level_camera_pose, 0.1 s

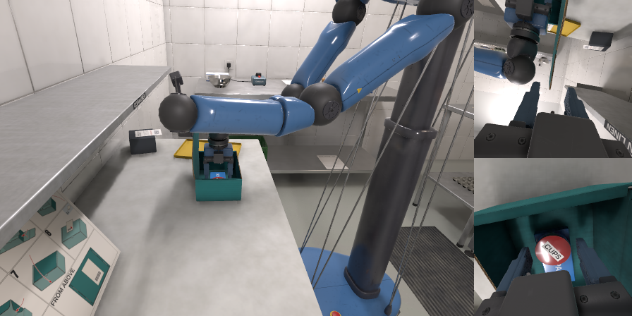R -50 489 863, 0 100 0, -100 0 -7, 70. L -123 241 739, -6 36 93, -100 0 -6, 40. Base. Camera 1387, 1 43 90, 100 -3 0
R487622466500600500400500493070 L469560435494536593400500494040 B500500500

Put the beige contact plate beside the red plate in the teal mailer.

R487610467
